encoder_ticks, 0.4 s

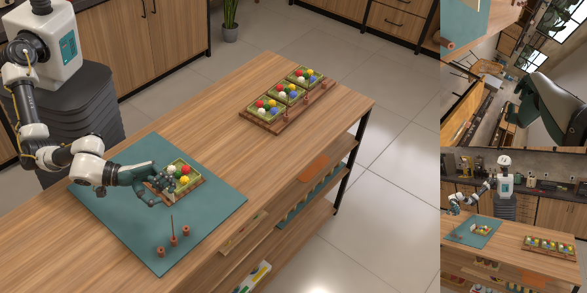R joints 47 40 84 66 -50 -106, 710 -464 244, 91 -35 -21, 36 93 0, 14, tips 18 27 107, 17 67 108, 6 43 74, -10 40 66, -21 39 60. Torso joints 256. Base. Camera 1074 -1036 1095, -25 66 -71, 94 35 0
2580,2508,3005,2797,1484,844,14,18,27,107,17,67,108,6,43,74,-10,40,66,-21,39,60,256,0,0,2048

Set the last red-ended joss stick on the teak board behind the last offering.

2544,2483,2960,2835,1533,760,13,17,26,107,17,67,108,6,44,73,-10,40,66,-21,39,59,256,0,0,2048
